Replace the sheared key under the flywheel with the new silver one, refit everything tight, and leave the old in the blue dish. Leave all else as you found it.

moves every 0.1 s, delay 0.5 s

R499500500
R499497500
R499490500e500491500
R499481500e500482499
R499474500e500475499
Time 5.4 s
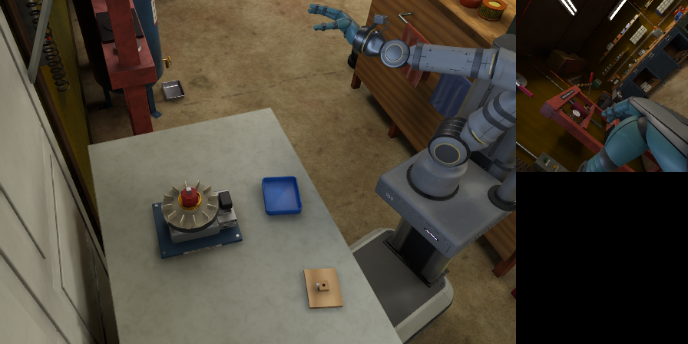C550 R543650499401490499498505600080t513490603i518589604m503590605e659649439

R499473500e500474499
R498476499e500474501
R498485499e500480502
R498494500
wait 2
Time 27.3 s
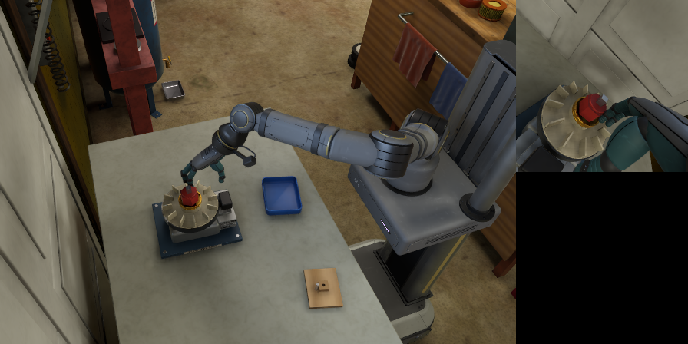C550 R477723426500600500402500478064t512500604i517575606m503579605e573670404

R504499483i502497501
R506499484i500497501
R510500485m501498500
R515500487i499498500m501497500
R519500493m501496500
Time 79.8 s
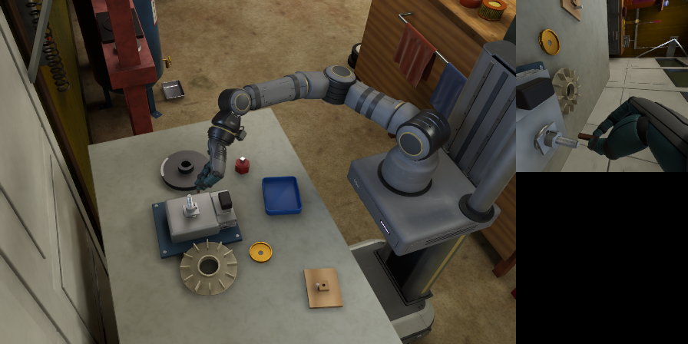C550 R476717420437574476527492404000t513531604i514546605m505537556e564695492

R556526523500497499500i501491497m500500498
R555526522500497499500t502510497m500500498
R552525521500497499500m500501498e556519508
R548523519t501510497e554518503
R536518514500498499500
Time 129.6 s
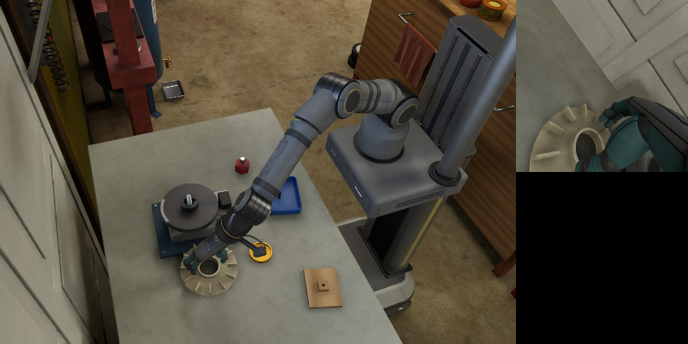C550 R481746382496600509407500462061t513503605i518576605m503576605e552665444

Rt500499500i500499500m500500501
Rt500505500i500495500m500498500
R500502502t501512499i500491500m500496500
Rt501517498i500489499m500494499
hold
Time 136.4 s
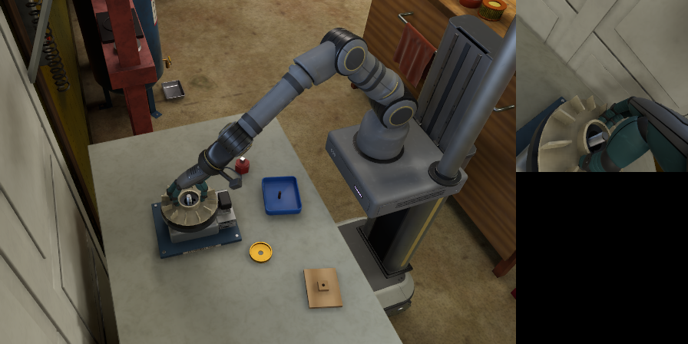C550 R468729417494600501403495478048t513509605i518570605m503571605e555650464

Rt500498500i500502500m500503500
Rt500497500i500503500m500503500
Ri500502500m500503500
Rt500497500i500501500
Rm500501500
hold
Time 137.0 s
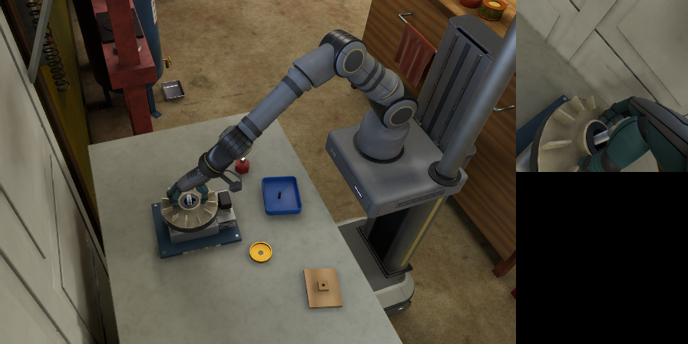C550 R468731417494600501403495478053t512507605i518572605m503573605e554651463

R499497501t500498500
R499493501
R499485500t500499500
R500479500m500499500
R500477500t500501500
R501479500t500497500i500504500m500503500
R507484497500499500500t500495500i500505500m500505500
R514491494500498499500
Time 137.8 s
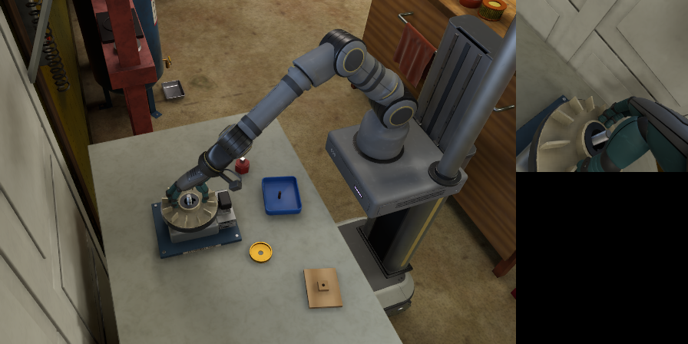C550 R468730417494600501403495478059t512503605i518574605m503575605e555651464

R527498489500496499500
R537503484500495499500
R547509479500493498500
R552515476500492498500e520488497
R553522476500491498500
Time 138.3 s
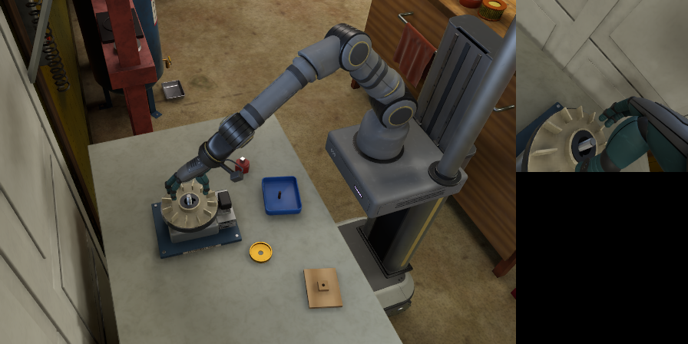C550 R469721416494600501403495477065t512500605i518578605m503578605e557648466

R550529478500491498500
R547537480500492497500
R543542481500492497500
R538541483500493498500
R532536486499493498500
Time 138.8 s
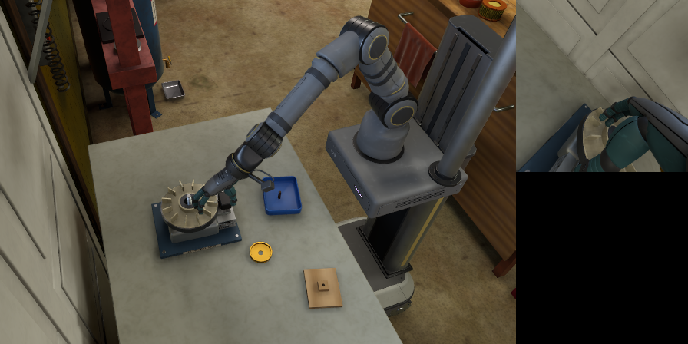C550 R488725408496600501405496468068t512498605i518579605m503580605e565642464

R523526490
R515517494500497499500
R507508498
R502503500500499500500
hold
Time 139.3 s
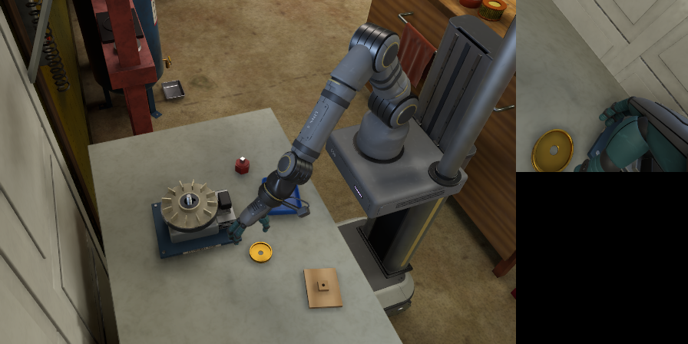C550 R508741399499600501410499457068t512498605i518579605m503580605e569642457

hold
hold
hold
R500504500
R500508500
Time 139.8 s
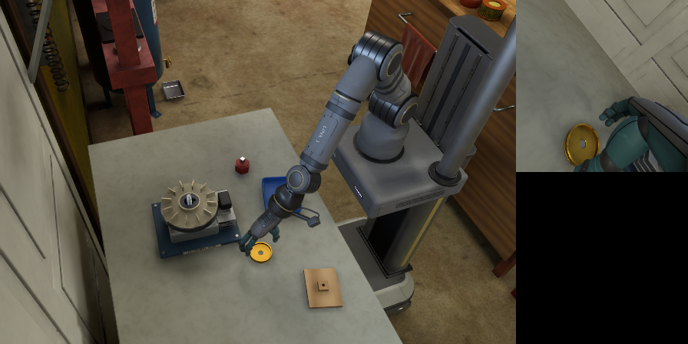C550 R513747396500600500412500453068t512498605i518579605m503580605e571644452

R501514499
R500516499t500502500i500498500m500497500
R500515500t500508500i500492500m500492500
R500510501t500511500i500488500m500488500
R500505501t500511500i500489500m500489500
Rt500501500i499500500m500495500
Rt500502500i500499500m500499500
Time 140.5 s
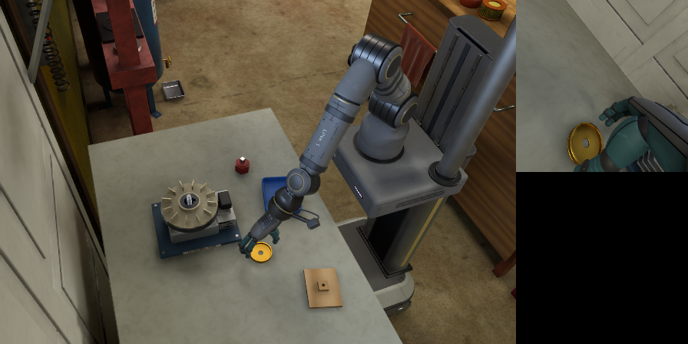C550 R513750396500600500412500453068t512498605i518579605m503580605e570645451

Rt501509500i500494500m500498500
R500501501500500499500t501517499i500490499m500496499
Rt501518499i500489499m500495499
Ri499488499m500494499
Rt501517498m500494499
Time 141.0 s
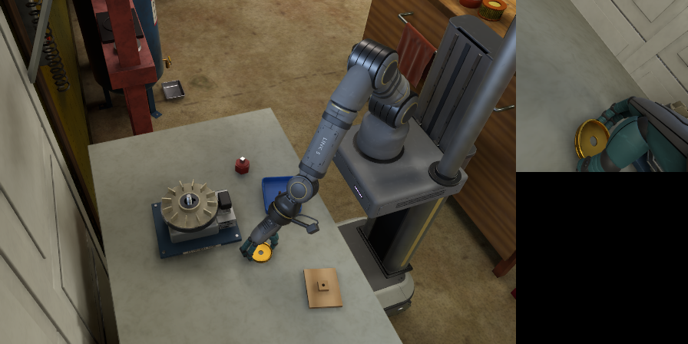C550 R513754396499600500412499453053t512505605i518571606m503571605e568647449

hold
hold
R500498501
R500495501
R500492501
R499489501
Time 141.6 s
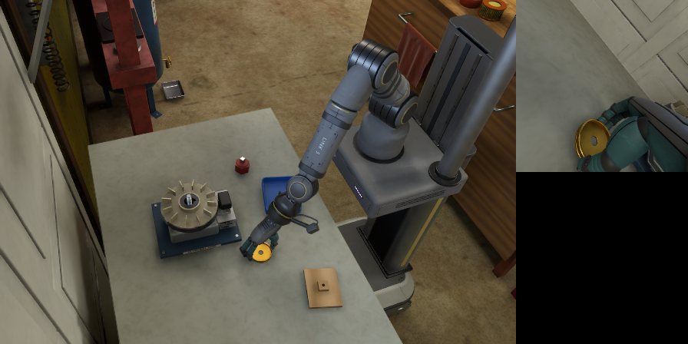C550 R513754396500600500412500453051t513507605i518570605m503571605e568647449

R494486503500501500500
R488480506500502500500
R479470510500505500500
R471461514500506500500
R465454517500507500500
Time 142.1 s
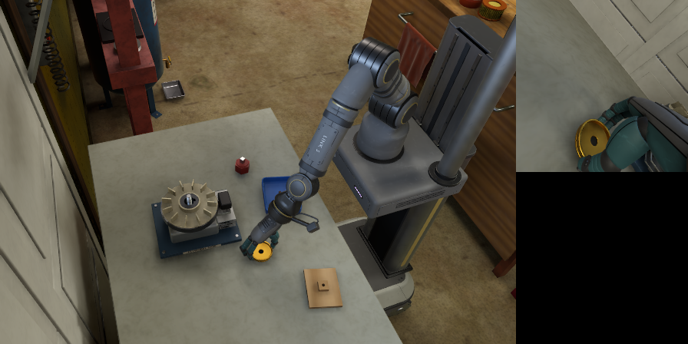C550 R514752396500600500412500453051t513507604i518570605m503571605e569646449

R462451518500507500500
R459454519500508500500t500517499
R456459521500508500500
R450469524500508500500
R446478526500507500500
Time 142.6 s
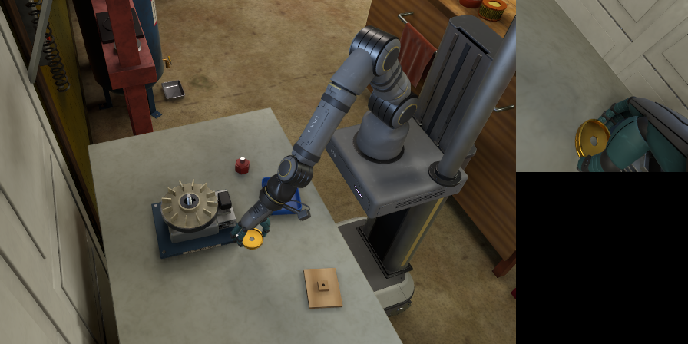C550 R506740400500600500409500459051t513507604i518570605m503571605e570643455

R446487526500507500500
R450494524500507500500
R462499518500506500500
R475501512500504500500
R487501506
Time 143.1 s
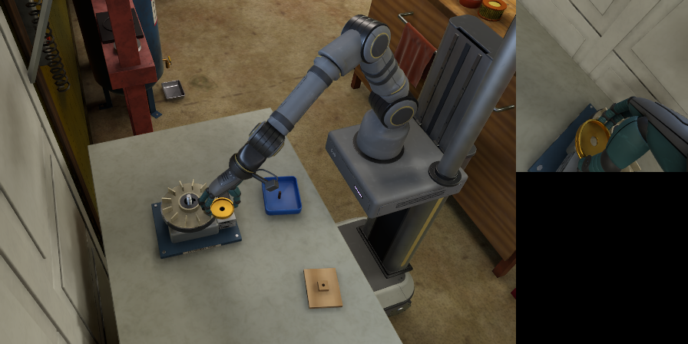C550 R486722409500600500405500470051t512506605i518570605m503571605e566642465

hold
R499500501500500501500
hold
hold
hold
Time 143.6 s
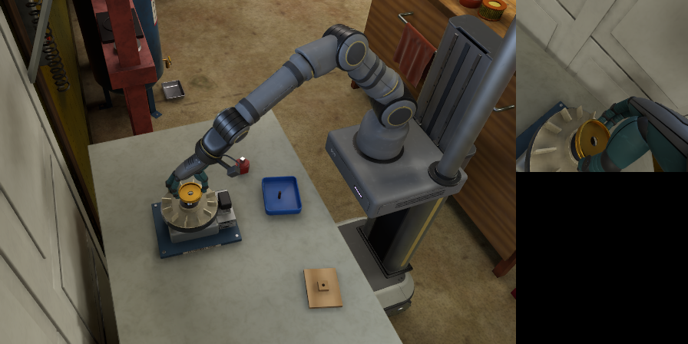C550 R468720417501600500402501478051t512506605i518570605m503571605e556649467

R499500500
R499501500499500500500
R499503500
R500504500498500499500
R500506500
R500506500
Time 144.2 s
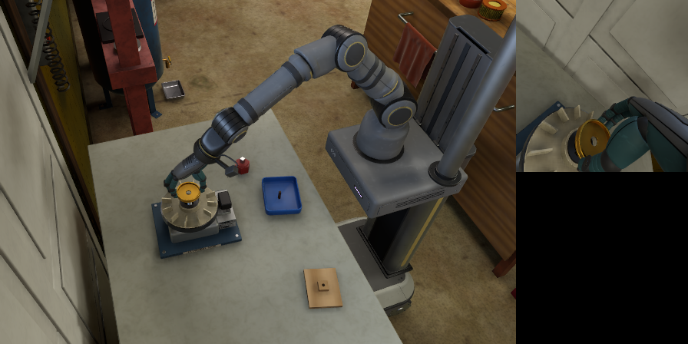C550 R468721417500600500402500478051t512506605i518570605m503571605e555649467

R500505500
R500503500
R500502501
hold
hold
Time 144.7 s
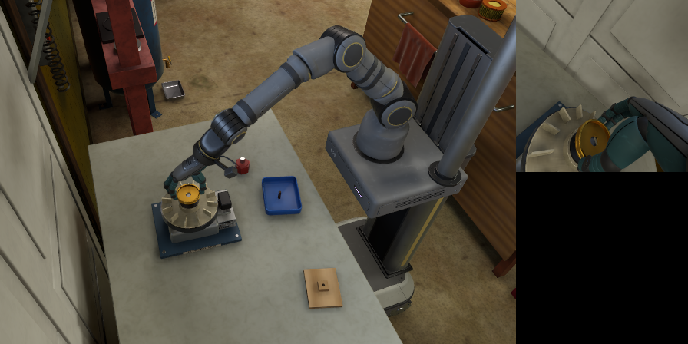C550 R467722417501600498402500478051t512506605i518570605m503571605e554650467

hold
R500501500
R500504500
R500508500
R500510501t500513499i500491499m501495500
R500508501t500504500i500497500m500498500
